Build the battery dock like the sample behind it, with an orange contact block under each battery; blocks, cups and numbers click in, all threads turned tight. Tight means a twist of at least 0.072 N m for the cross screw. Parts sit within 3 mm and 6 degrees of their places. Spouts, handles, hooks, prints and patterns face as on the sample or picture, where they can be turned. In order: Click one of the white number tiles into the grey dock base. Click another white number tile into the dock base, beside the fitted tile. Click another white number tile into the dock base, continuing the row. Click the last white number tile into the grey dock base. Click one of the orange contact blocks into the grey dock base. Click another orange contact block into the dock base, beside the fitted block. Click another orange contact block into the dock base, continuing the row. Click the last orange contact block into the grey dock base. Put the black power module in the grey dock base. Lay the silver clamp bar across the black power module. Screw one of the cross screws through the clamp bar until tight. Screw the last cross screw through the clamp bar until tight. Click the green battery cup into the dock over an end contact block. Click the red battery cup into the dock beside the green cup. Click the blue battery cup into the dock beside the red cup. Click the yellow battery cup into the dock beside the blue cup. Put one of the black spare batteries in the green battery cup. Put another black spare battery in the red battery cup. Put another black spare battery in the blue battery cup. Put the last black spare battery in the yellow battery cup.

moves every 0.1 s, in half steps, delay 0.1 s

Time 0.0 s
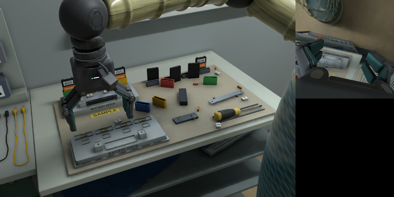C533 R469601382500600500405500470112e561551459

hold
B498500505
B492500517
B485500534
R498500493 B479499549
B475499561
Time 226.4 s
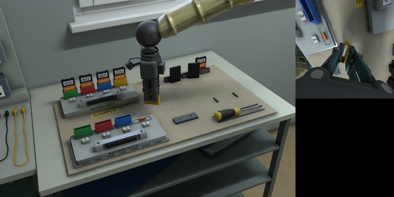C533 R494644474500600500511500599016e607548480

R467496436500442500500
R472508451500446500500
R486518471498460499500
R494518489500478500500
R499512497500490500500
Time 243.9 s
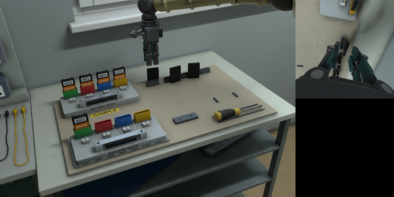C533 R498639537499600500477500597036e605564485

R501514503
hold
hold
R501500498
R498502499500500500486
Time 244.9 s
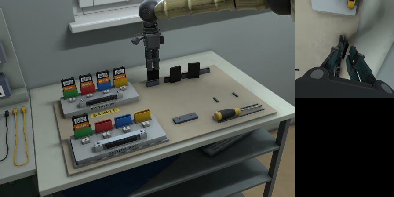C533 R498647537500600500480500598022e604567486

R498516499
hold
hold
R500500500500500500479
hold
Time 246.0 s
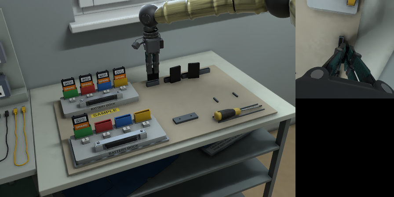C533 R498649537500600500480500598009e604568486

R489442479502526501500
R480440458500550500500
R470452439498564499500e486450480
R465468429498570499500
R464480422500572500500
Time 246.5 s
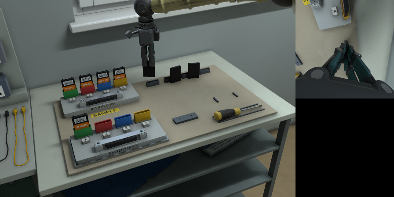C533 R492636525500600500525500597009e602557482

R463484419500570500500
R464484422500570500500
R462484421499572502500
R462486421497572501500
R462486421498570499500
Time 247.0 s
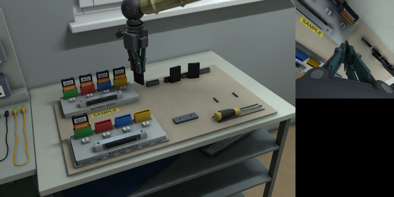C533 R482632504499600500579500561009e595546475

R462486421500570500500
R462486421500572500500
R462484421500572500500
R462486421500570500500e457456451
R462486421500570500500e456456447
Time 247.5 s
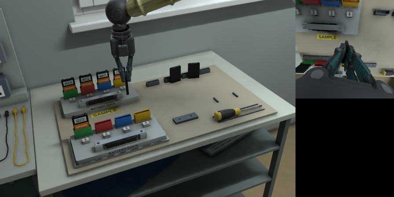C533 R471629482500600501600500499009e585535464

R462486421500572500500
R462486421499572502500
R462486421499570502500
R462488421500570500500
R464494422498570499500
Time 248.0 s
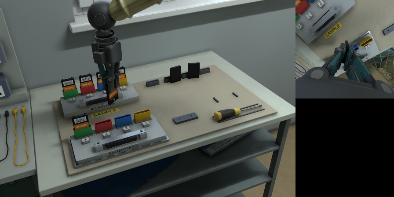C533 R461625461500600501578501437009e573525449

R465504429500570500500
R472514440500568500500
R481520460500550500500
R491522484499530502500
R499516497499514502500
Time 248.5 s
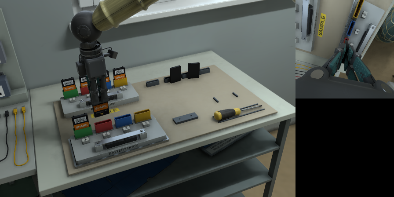C533 R454629448500600501537501407009e563521436

hold
hold
hold
R500500500
R500504500
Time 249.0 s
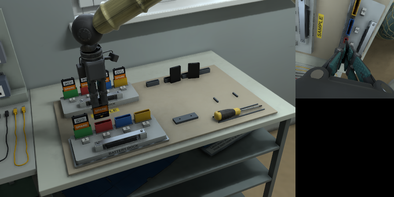C533 R455630448499600500536501407009e563521436

R500508500
R502510501
R502510501
R500510500500498500500
R500510500
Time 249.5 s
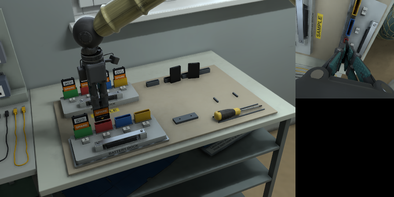C533 R455633448500600500536500407009e562522437

R500510500500500500500
R500510500
R500510500
R500510500
R501510498
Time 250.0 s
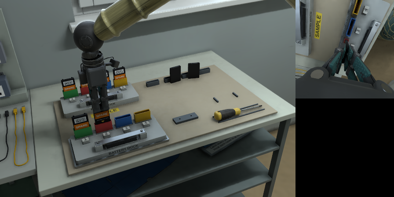C533 R455636448500600500536500407009e562524437

R501510498
R500510500
R500510500
R500510500
R500510500
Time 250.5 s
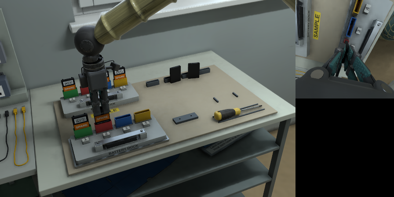C533 R455639448500600500536500407009e561525438

R500510500
R501510498
R501510498
R498508499e493502495
R500504500
